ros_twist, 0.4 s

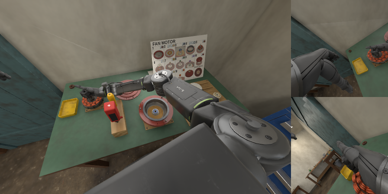R 557 149 113, -39 92 0, 92 39 1, 0, tips 55 80 67, 19 38 48, 4 37 44, -10 36 44, -25 39 52. L 502 271 317, 0 0 -100, -100 0 0, 81, tips 13 10 103, 18 -89 104, 3 -90 105, -11 -90 102, -24 -88 86. Base. Camera 119 -31 536, 53 -28 -80, -46 -89 0

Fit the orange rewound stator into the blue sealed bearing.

right_twist: {linear: {x: 0.002, y: -0.001, z: 0.071}, angular: {x: 0.00, y: 0.00, z: 0.00}}
right_gripper: {position: 0.000}
right_thumb: {thumb_x: 0.000, thumb_y: 0.000, thumb_z: 0.000}
right_index: {index_x: 0.000, index_y: 0.000, index_z: 0.000}
right_middle: {middle_x: 0.000, middle_y: 0.000, middle_z: 0.000}
right_ring: {ring_x: 0.000, ring_y: 0.000, ring_z: 0.000}
right_little: {little_x: 0.000, little_y: -0.001, little_z: -0.003}
left_twist: {linear: {x: 0.003, y: 0.000, z: -0.002}, angular: {x: 0.00, y: 0.00, z: 0.00}}
left_gripper: {position: 0.081}
left_thumb: {thumb_x: 0.000, thumb_y: 0.000, thumb_z: 0.000}
left_index: {index_x: 0.000, index_y: 0.000, index_z: 0.000}
left_middle: {middle_x: 0.000, middle_y: 0.000, middle_z: 0.000}
left_ring: {ring_x: 0.000, ring_y: 0.000, ring_z: 0.000}
left_little: {little_x: 0.000, little_y: 0.000, little_z: 0.000}
cmd_vel: {linear: {x: 0.000, y: 0.000}, angular: {z: 0.000}}
